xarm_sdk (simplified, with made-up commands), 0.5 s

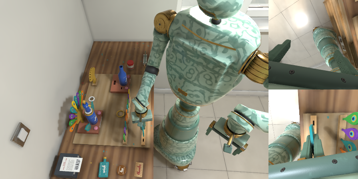R 389 -70 146, 13 18 -98, 80 -60 0, 5. L 291 288 387, 0 0 -100, 0 -100 0, 110. Base. Camera 709 253 1126, -39 -45 -80, -71 70 -5
right.set_servo_cartesian([389.4, -69.5, 145.7, -179.9, -12.8, 53.3])
right.set_gripper_position(42)
left.set_servo_cartesian([290.8, 288.2, 386.6, 179.9, 0.0, 0.0])
left.set_gripper_position(850)
base.move(0.0, 0.0, 0.0)

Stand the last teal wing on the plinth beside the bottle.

right.set_servo_cartesian([364.8, -129.7, 215.6, -179.8, -13.9, 94.3])
right.set_gripper_position(47)
left.set_servo_cartesian([291.2, 288.0, 386.5, 179.9, -0.1, 0.0])
